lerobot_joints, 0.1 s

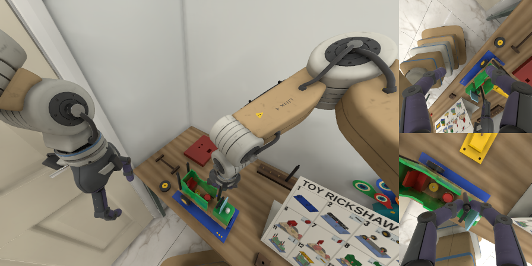R joints 112 3 -116 120 -67 -3 -50, 331 -119 943, 21 -7 -97, -26 -96 1, 7, tips 0 -10 145, 0 13 146. L joints 131 22 -97 130 -71 33 16, 270 152 1096, 0 -1 -100, 100 -8 1, 65, tips 0 42 146, 0 -40 147. Torso joints 536. Base. Head -7 41. Camera 103 -10 1413, 75 -9 -66, -12 -99 0
{"right_j1.pos": 111.6, "right_j2.pos": 2.6, "right_j3.pos": -115.6, "right_j4.pos": 120.2, "right_j5.pos": -67.4, "right_j6.pos": -3.3, "right_j7.pos": -50.4, "right_grip.pos": 5, "right_thumb_x.pos": 0.0, "right_thumb_y.pos": -10.3, "right_thumb_z.pos": 145.4, "right_index_x.pos": 0.0, "right_index_y.pos": 13.1, "right_index_z.pos": 145.9, "left_j1.pos": 131.4, "left_j2.pos": 22.2, "left_j3.pos": -97.3, "left_j4.pos": 129.6, "left_j5.pos": -70.6, "left_j6.pos": 33.3, "left_j7.pos": 16.2, "left_grip.pos": 52, "left_thumb_x.pos": 0.0, "left_thumb_y.pos": 41.6, "left_thumb_z.pos": 146.2, "left_index_x.pos": 0.0, "left_index_y.pos": -40.4, "left_index_z.pos": 146.8, "t1.pos": 535.8, "forward.pos": 0.0, "left.pos": 0.0, "turn_left.pos": 0.0, "pan.pos": -7.2, "tilt.pos": 41.0}

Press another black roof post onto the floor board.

{"right_j1.pos": 110.9, "right_j2.pos": 2.3, "right_j3.pos": -116.1, "right_j4.pos": 119.9, "right_j5.pos": -67.3, "right_j6.pos": -4.1, "right_j7.pos": -50.4, "right_grip.pos": 0, "right_thumb_x.pos": 0.0, "right_thumb_y.pos": 3.3, "right_thumb_z.pos": 139.1, "right_index_x.pos": 0.0, "right_index_y.pos": -9.8, "right_index_z.pos": 134.9, "left_j1.pos": 131.4, "left_j2.pos": 22.2, "left_j3.pos": -97.3, "left_j4.pos": 129.6, "left_j5.pos": -70.6, "left_j6.pos": 33.3, "left_j7.pos": 16.2, "left_grip.pos": 52, "left_thumb_x.pos": 0.0, "left_thumb_y.pos": 41.7, "left_thumb_z.pos": 146.2, "left_index_x.pos": 0.0, "left_index_y.pos": -40.7, "left_index_z.pos": 146.8, "t1.pos": 535.8, "forward.pos": -0.1, "left.pos": -0.1, "turn_left.pos": 0.0, "pan.pos": -7.3, "tilt.pos": 41.0}
